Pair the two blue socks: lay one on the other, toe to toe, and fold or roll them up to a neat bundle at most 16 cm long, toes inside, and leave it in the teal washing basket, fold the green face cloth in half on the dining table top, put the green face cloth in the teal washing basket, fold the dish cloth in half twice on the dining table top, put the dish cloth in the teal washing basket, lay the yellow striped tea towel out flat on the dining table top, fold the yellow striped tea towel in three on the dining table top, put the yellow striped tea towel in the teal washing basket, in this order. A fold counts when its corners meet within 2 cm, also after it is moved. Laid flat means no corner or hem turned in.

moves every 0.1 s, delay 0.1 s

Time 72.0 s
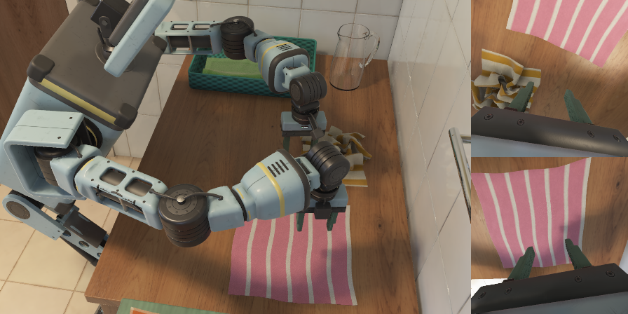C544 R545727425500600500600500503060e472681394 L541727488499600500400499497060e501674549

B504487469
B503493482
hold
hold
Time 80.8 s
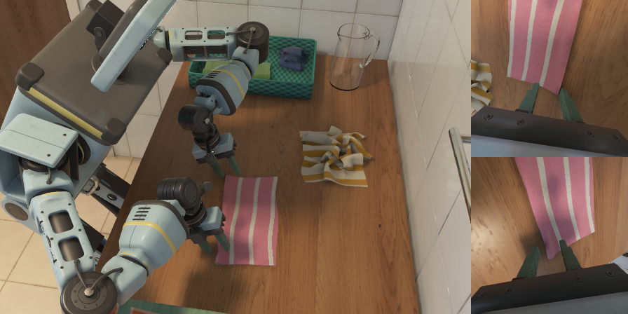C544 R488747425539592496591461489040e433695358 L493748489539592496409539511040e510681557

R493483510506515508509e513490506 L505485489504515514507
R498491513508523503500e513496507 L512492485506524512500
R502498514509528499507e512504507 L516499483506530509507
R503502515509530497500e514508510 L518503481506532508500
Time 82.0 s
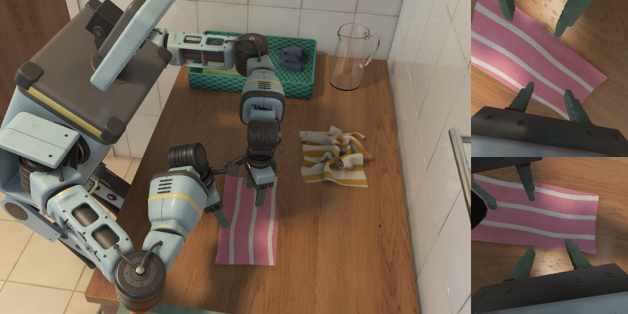C544 R491743447537593496520488403060e454703375 L512744463493600499477499597059e509683540

R507502520508521497500e513510519 L511503478499524505500
R503501511505512498500e507505512 L506501488499513502500
R501500504502504499500 L502500496499504500500
hold
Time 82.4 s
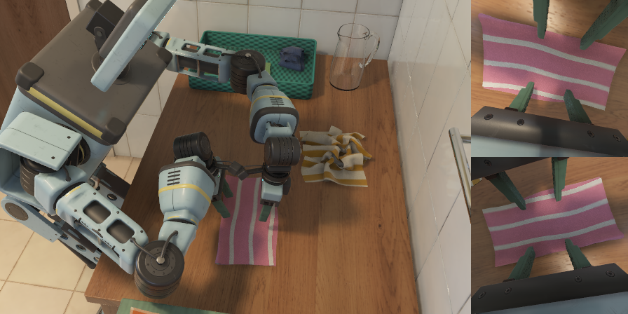C544 R494744456540592495489500401060e460707384 L516745453484599502511500599059e506686527

hold
R499511497500498501500 L504511499500498499500
R498521495500497503500 L506521499500497498500
R498523496 L503524499
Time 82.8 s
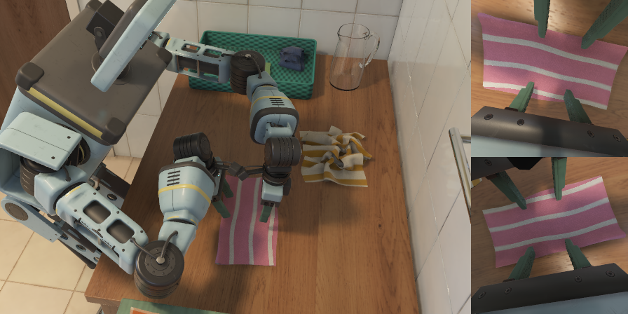C544 R494745456539592496490500401060e459708383 L517747453485599501510500599059e506687527

R499519499500499501485 L501519500500499500486e499507498
R500511501500499500500 L500511501500499500500
R500504502500499500490 L500505502500500500490
R500504501500500500490 L501505502501500500490
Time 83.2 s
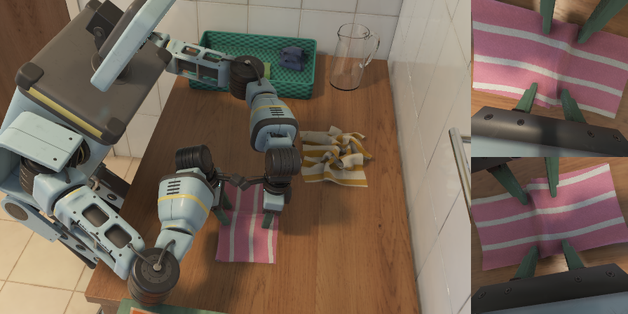C544 R494753455538592497492500400045e457712382 L518754453486599501508500600046e505690527

R500504501500500501490 L501505502501500500490
R500504501500500501490 L500505502500500500490
R500504502500500501490 L500505503500500500490
R500504501500500501490 L501505503501500500490
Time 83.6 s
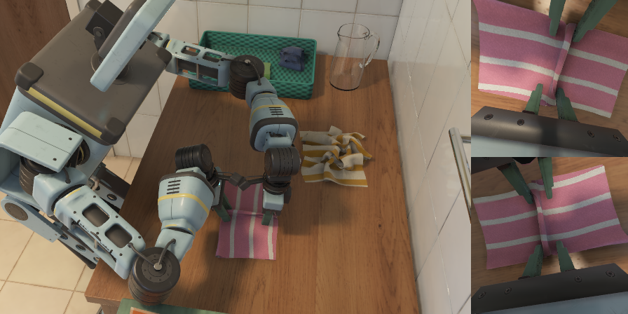C544 R494753455538592497492500400026e457712383 L518754453487599501508500600026e506690527

R500504501500500501490 L501505502501500501490
R499504501500500500492 L500505502500500501491
R499504500500500500493 L500505501500500500493
hold
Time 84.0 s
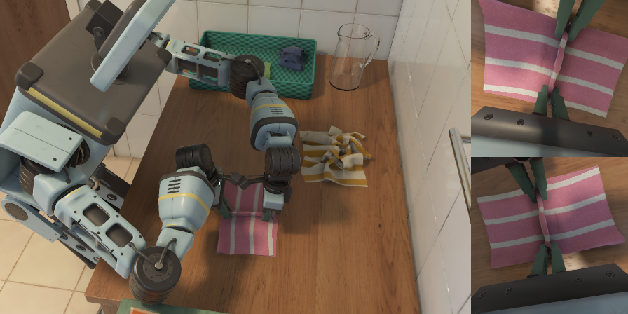C544 R494753456538592497492500400008e457712383 L518754454486599501508501600008e506690528

hold
R500497500 L500497501
R500488499 L500487501
R500474499 L501472499
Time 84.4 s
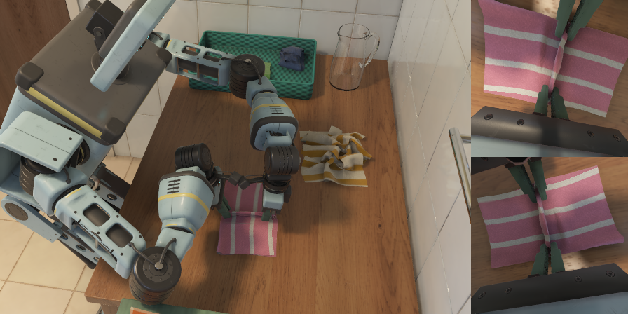C544 R494752456538592496492500400007e457712383 L518754454487599501508500600007e506690528

R499463499e508477499 L500461498
R499457499e510462498 L499454498
R501455497500499501500e508452495 L500452498
R506456492500496501500e501454491 L504454497500496500500
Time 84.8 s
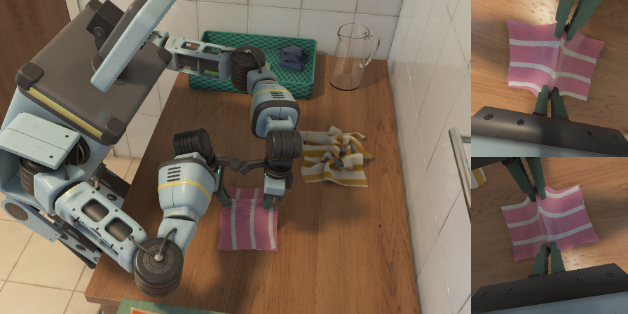C544 R494740455538592497492500400007e461701383 L518741454487599501508500600007e506682528

R511460486500493500500e493467486 L509458495500492501500
R517468479500486500500 L515467492500486501500
R522477475500480500500 L520477491500480500500
R521484476501481500500 L519484492500481500500
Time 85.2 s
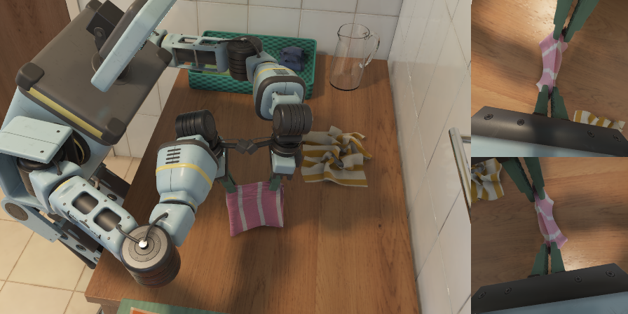C544 R498720450538593501504500400007e458686376 L522720451486599499496500600007e504673524

R516491482500485500500 L515491495500486500500
R507505497500491500500 L507505504500492500500e502499503
R499519511 L499519514e509504521
R494526522499500500500 L495526523e514512532
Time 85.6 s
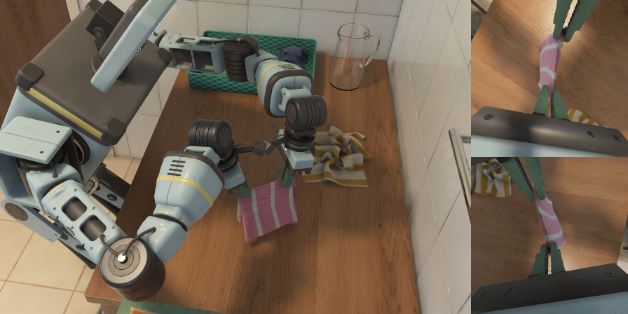C544 R505716442536593510527500404007e452686371 L528716450486599496474500597007e503671521

R492526529498501499500 L493526528499500499500e514514540
R490521534497500499500 L491521533497500499500e513513547
R490514535496500498500 L491514536495500498500e510507551
R490516535493500498500 L490517536493500498500
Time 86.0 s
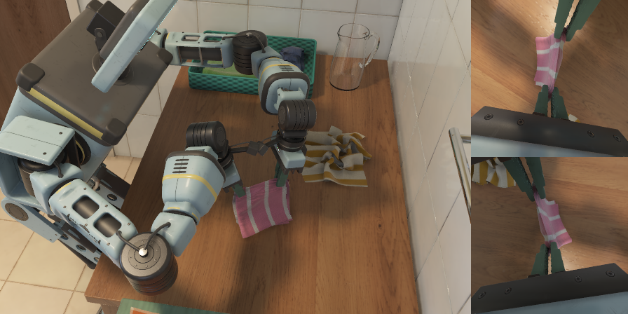C544 R502727454537593508527497404007e459691378 L525727462488599494473503596007e508676539

R491519533491500498500 L491519533491500498500
R492522530489500497500 L493523530489500498500
R492525527487500496500e521495545 L493526528488500497500
R492526527486500496500e520483549 L493527526486500496500
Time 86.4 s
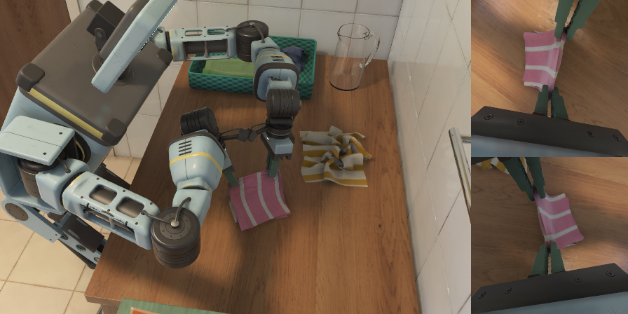C544 R498734468540592498526486404007e470693395 L521734475491598483474514595007e510683563

R492526526486500496500e518479554 L493526526486500496500
R492524526488500497500e513487552 L492524527489500497500
R493518524492500498500e507490547 L493518525492500498500
R494512517495500499500e504492531 L495512517495500498500
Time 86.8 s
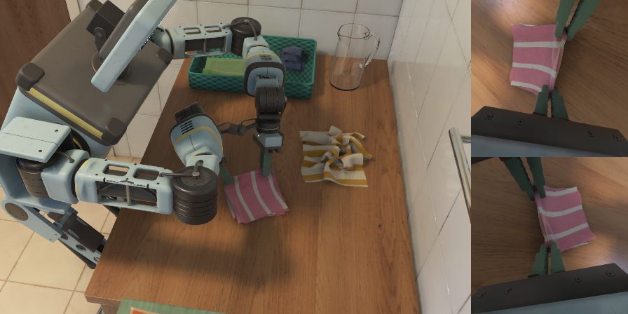C544 R495747481546586477524463410007e478686418 L517747488496592462475536590007e504692585

R496507509 L497508510497501499500
R498503505499500500500 L499504505
R500501504499500500513 L500501503499500500512
R499500505 L499500505
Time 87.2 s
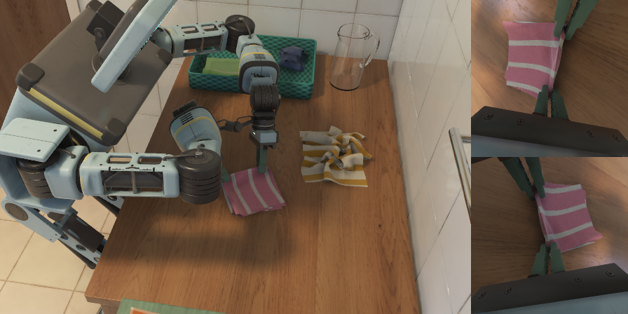C544 R493750486547584473524458412007e479685428 L516750494498590456476542588007e500694593

R498498506500500500533 L499498506500500500525
R498497506 L498496506
R498497506 L498496506
R499498504 L499498504
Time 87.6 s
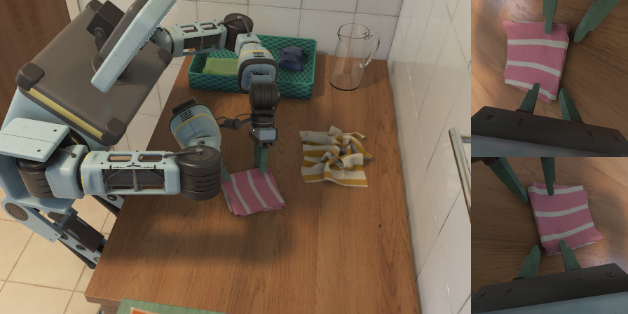C544 R492750489547584472524458413040e479685431 L515750496498590456476542587039e498694595

hold
hold
R499492503504500501500 L499492503504500501500
R499484507508500502503 L499484507509500502503
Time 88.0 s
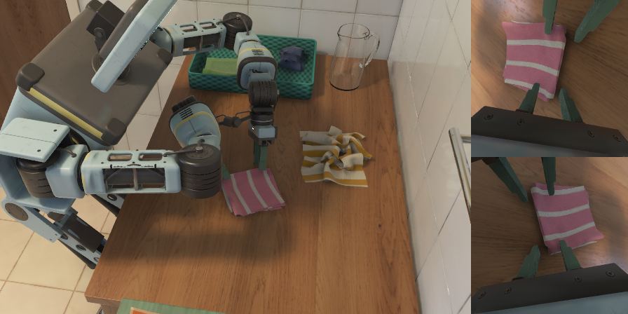C544 R492749490547584472524458413040e479685432 L515749497498590456476542587039e498694596

R499478506514500504500 L500479506514500504500
R500476503519500506505 L502479503519499505506e516476471
R503484496519500507500 L505487496520500505500e518478461
R505494491516500507500 L508496492517500504500
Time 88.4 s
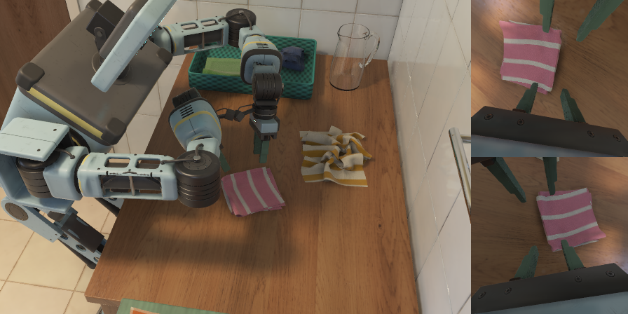C544 R492740492542590490526478406046e478683422 L515741499493597475474523594045e502686589

R504499493510500504500 L506500494510500502500
hold
hold
L499500500500500500500
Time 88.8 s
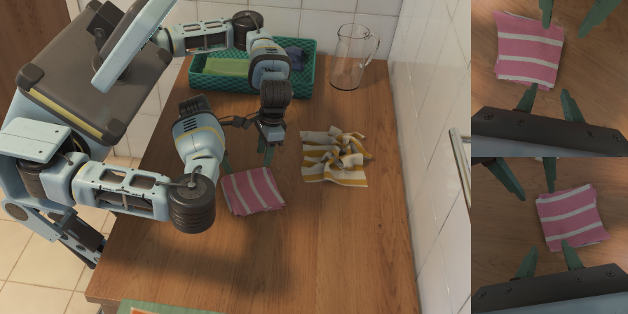C544 R493739489536593505527494404046e476686410 L518740497490599491473506596045e507683578

R500500499 L500501499
hold
R501501494500500500494 L501501494500500500494
R504503484501500500500 L503502484501501500500
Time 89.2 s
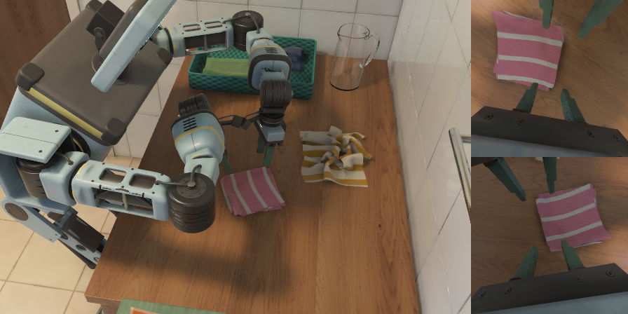C544 R493739489536593504527494404046e476686410 L518740497489599491473506596045e507683577

R508505471502500500486 L505505472502503501486
R511506461502500500500 L507507461502504501500
R513507456502500500488 L509507456502504501488
R513507454502500500500e475502455 L509508454502504501500e503502448
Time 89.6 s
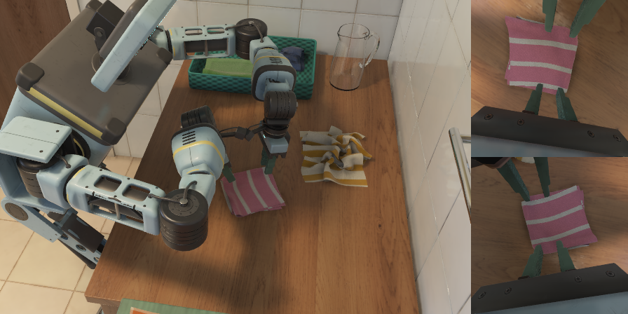C544 R495740480536593506527496404028e471688398 L519742488488599493476504597027e509684564

R512508456502500500491e474502459 L509509456501504500492e499502450
R511511460502500500500e474505465 L509511459501503500500e496505453
R509513468502500500495e479507475 L507513468501502500495
R506513478e486506485 L505514479
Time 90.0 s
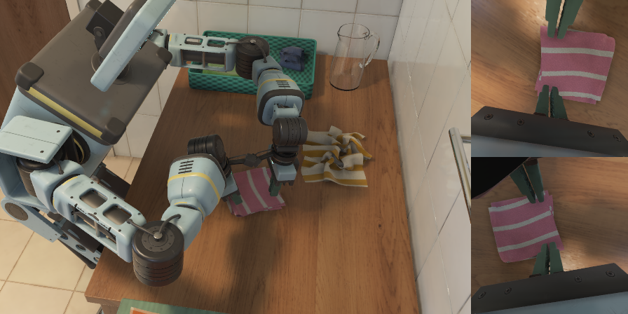C544 R501744458536593509527499404004e460690380 L524746466486599497483500598005e509686542

R503509488 L504510489
R501504496 L502504496
hold
hold
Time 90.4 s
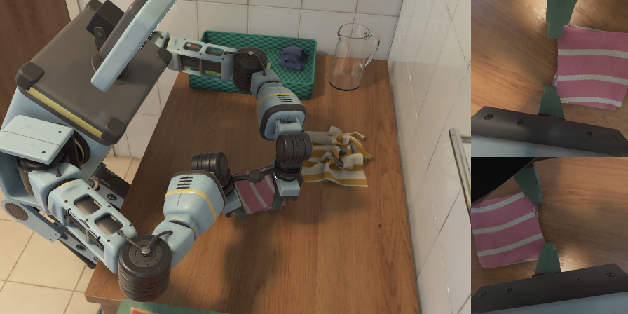C544 R503748452536593510527500404000e456692375 L525750460487599498484500599000e508688534

hold
hold
R500505501 L501505500
R500510501 L501510501
R500511501 L501511501
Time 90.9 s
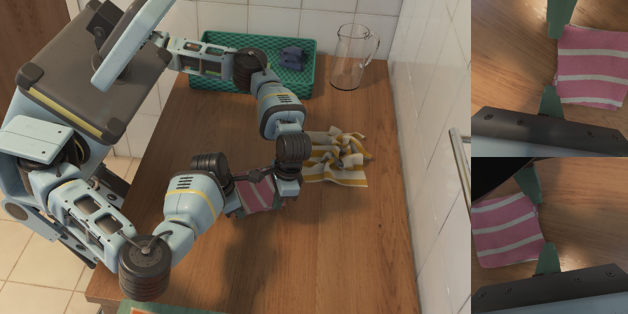C544 R503749452536593510527500404000e456692375 L525751460487599498483500599000e508689534

R500509501 L501509501
R496506502
R493502502
R492503503
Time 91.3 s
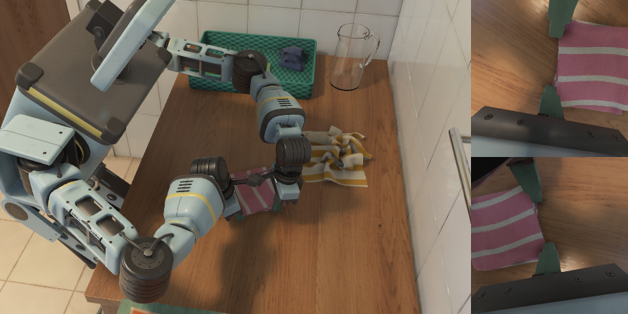C544 R502752453536593510527500404000e456694375 L526754460487599498483500599000e508691534

R492503503
hold
R497503500
hold
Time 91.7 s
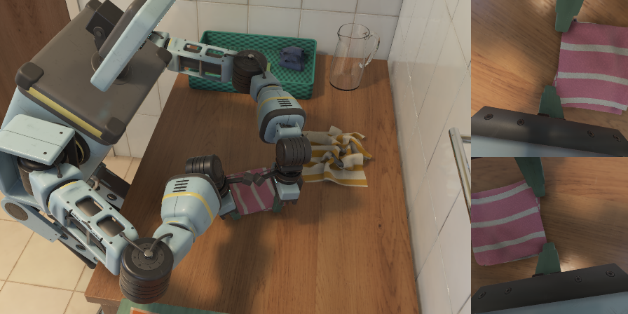C544 R500752454537592510527500404000e456695375 L526754460487599498483500599000e508691534

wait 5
L502503501
L504503501
L505503501
L504503501
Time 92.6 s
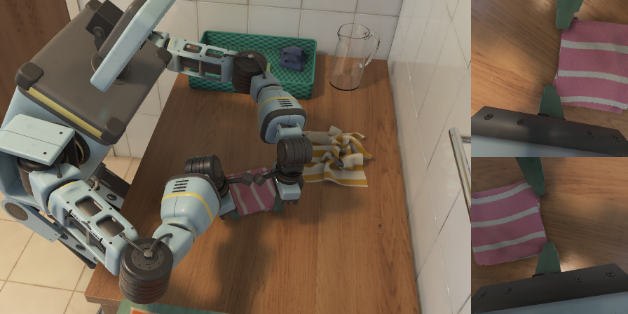C544 R500752454537592510527500404000e456695375 L526754461487599498483500599000e507691534

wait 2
L501503501
hold
R499501500 L501501501
R499492500 L501492501
R499482503499500500510 L500482503500500500510
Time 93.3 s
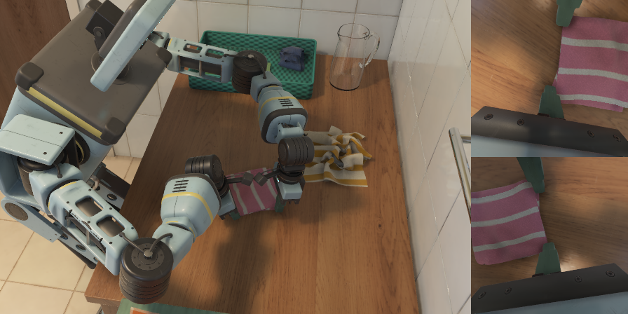C544 R500752454537592510527500404000e456695375 L527754461487599498484500599000e508691534

R498476515e513483513 L495476515499499500500
R496477530499500500519 L491477531499497500524e507485540
R494483543498499500500 L489483544498495500500e506488553
R493490548497498499515 L486489550497494500515e502493561
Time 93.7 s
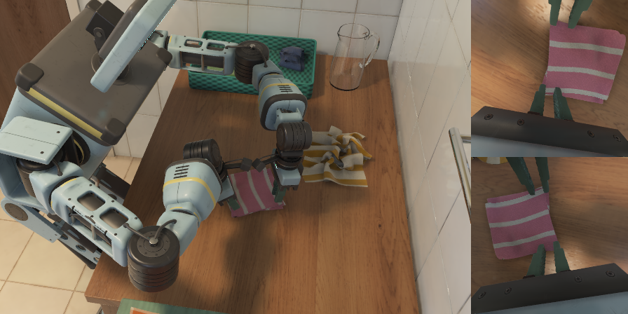C544 R498743460537593509527499404024e461689381 L525745468487599497481501598024e509686543

R493493547 L486492550498494500500e497496560
R494493543498499499507 L487493545498495500507e494497550
R495495534 L489495535499496500500
R496497524499499500500 L492496525499497500500
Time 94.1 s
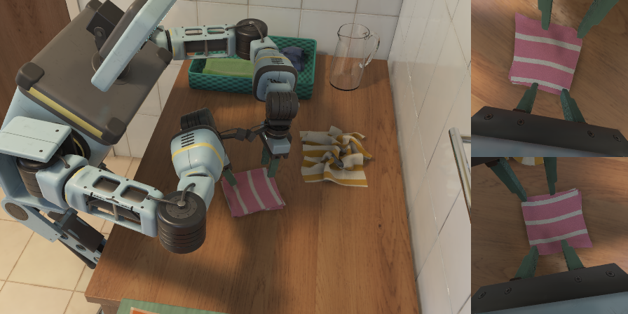C544 R496740481538592507529495404046e473687400 L520741489489599491473505596045e509683569

R498498512 L496498513
hold
R500500500
hold
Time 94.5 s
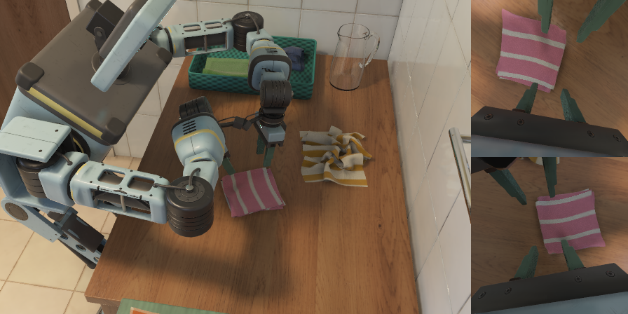C544 R495739488537593506529494405046e475686407 L517740496489599490470506595045e507683577

R500502500500500500505 L500502500500500501505
R501510498 L501509499501500500500
R501519497500500501505 L502518498501500500503
R500525497 L502525498
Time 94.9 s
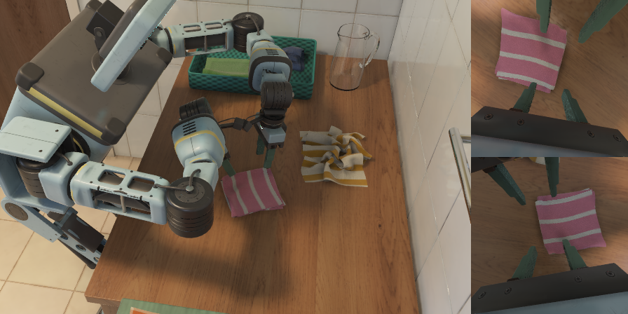C544 R495739488538592506530494405051e475687407 L518741496488599490470506595050e507684576

R500527498 L502528499
R500524499 L501524499e500509498
R500517499500501500485 L500517499500500499485
R501509497 L501508496499501499500
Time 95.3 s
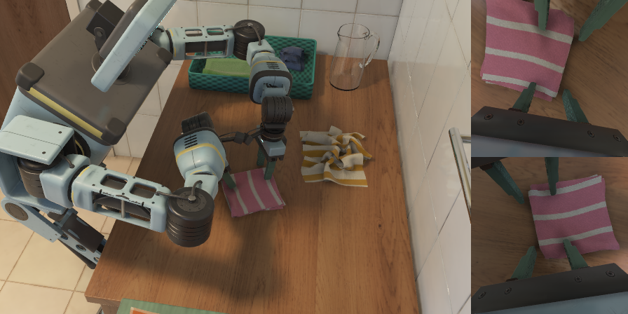C544 R495752486537593506530494405053e474694407 L518753495488599491470505595052e507689575

R502504493498500500474 L502504494498500499475
R502504493497500500500 L502505494498500500500
R502505495498500500490 L501504496498500500490
R502504493497500499500 L502504495498500500500
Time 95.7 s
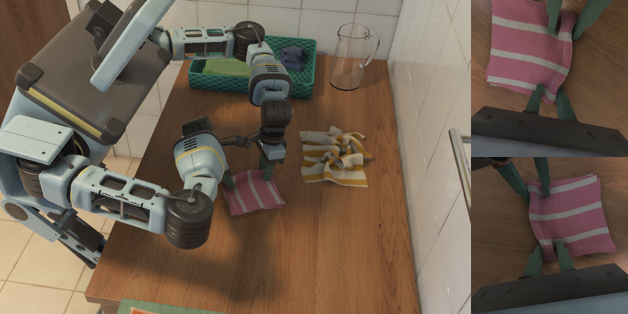C544 R495753485538593504529492405027e474694406 L519754493490599488471508595027e507690574

R501504494497500500491 L502505495498500500491
R501505494497500501500 L503505496498500499500
R499505495496500502495 L503505498498500498495
R498505494495500502495 L504505498497499498495
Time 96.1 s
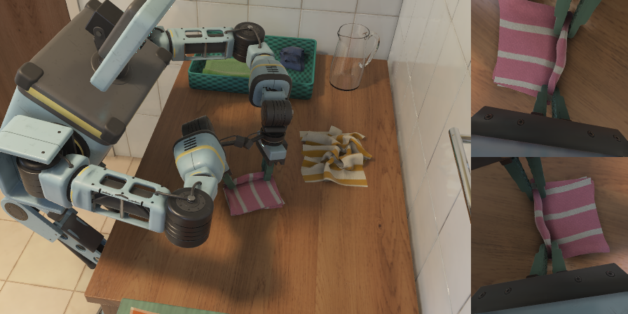C544 R496752482539592500529488405010e474693406 L520754491491598484471512595010e507691574

R498505494496500502500 L505505498498499498500
R498505495 L505505499
R498505496 L504505499500500499500
hold
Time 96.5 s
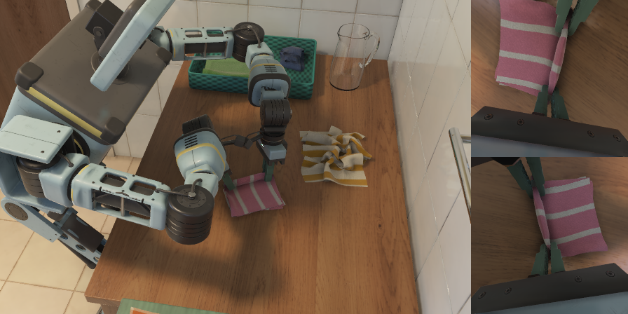C544 R496752481538592496529484406007e475692407 L520754490494598481471516594008e507691575

hold
R499498496500501502500 L503497500502499500500
R499489494501501502500 L503488498503499501500
R501475493504500502500e496484485 L503473495504500501500
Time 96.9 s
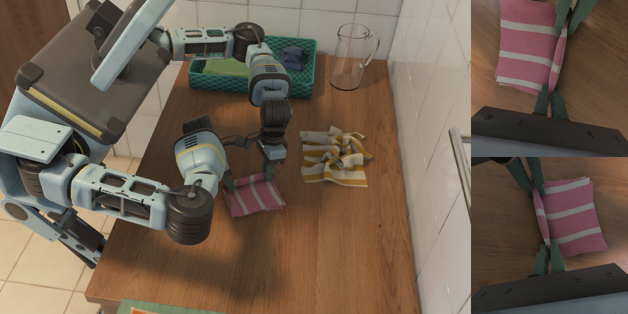C544 R496752481538593496529484406006e474692406 L520753489493598482471516594008e507691574

R502464493506500502500 L502461494505500502500
R504457493506500501500 L502453493506500502500e504473482
R507455494507499501500 L503452494507499503500e503471480
R515456498506496500500 L509453500505496502500e501473486
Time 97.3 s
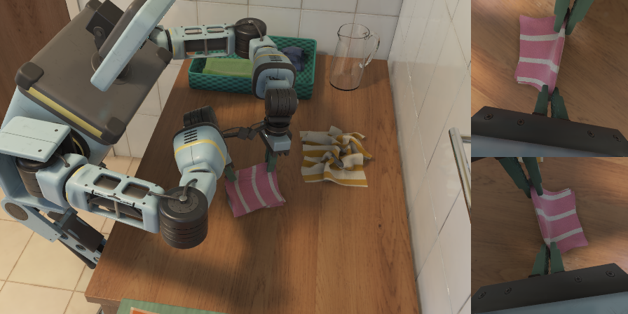C544 R497740478536593502529491405006e472685399 L521741487491599487471509595007e509683568

R524460504503491499500 L516457509503492501500e498476499
R534467511499486498500 L524466519500487499500
R540474515497483497500 L530474526497483498500
R543479517496482497500 L532479529495481497500
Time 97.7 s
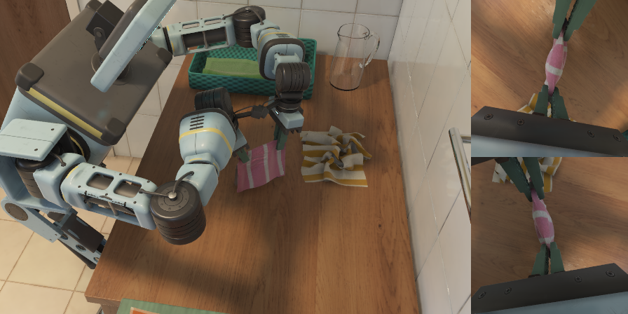C544 R507720479536593512541496409006e471677398 L528720490491599492459503591007e508673567

R543480517496482496490 L532480530495481496500
R543481518496481496500 L532481530496482496500
R543481518496481496500 L533481530496482497500e493492518
R543481517496482496500 L533481530496482497500
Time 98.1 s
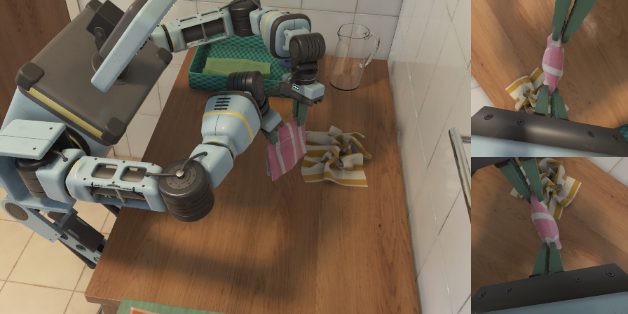C544 R526711487536592516564488424004e475673409 L543711503499599483436512575006e505671578

R541482516497483496500 L531482529496483497500
R534486514497485496500 L526485524497486497500
R525489511497489497500 L519488518498489497500
R514493506499494498500 L510493510
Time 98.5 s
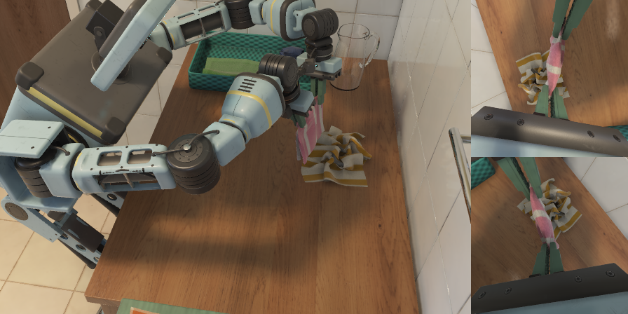C544 R543703493536591520580481444004e477670423 L556703516508597479419519556006e503668584

hold
L500500499500500500500
L500501499
hold
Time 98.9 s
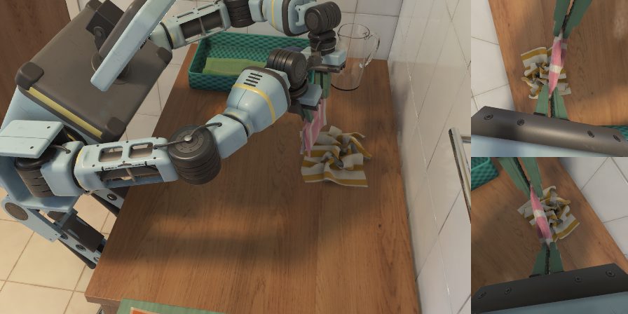C544 R547701495536591521583479448004e477669427 L559701518510597478417521552006e502668585

hold
hold
R500501500 L500501500
hold
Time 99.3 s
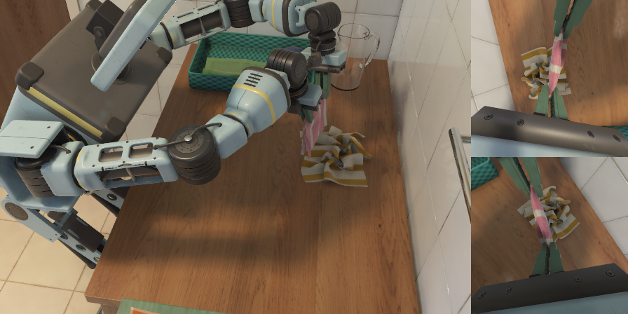C544 R547701495536591521583479448004e477669427 L559701518510597478417521552006e502668585

R500500501499499500500
hold
R499500500500500500500
hold
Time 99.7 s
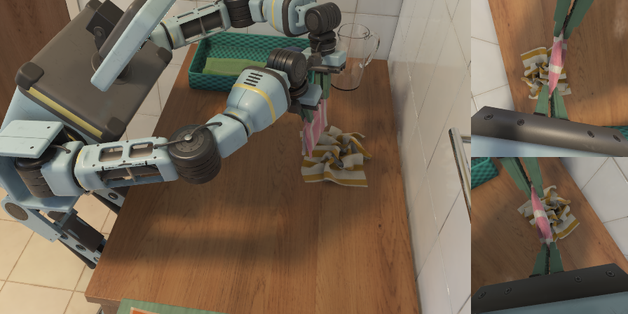C544 R547701495536591521583479449004e477669428 L559702518510597478417521552006e502668585

B500501503
B499504511
B498509524
R500500502 B498513537
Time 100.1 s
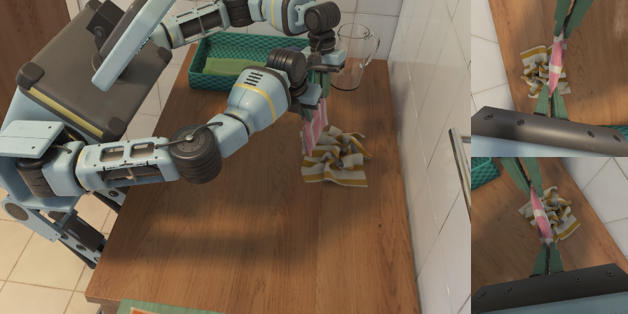C544 R547702497536591522584479449004e478669429 L559702521511597478416521551006e501668587

B497517549
B496521559
B495524566
B495525571
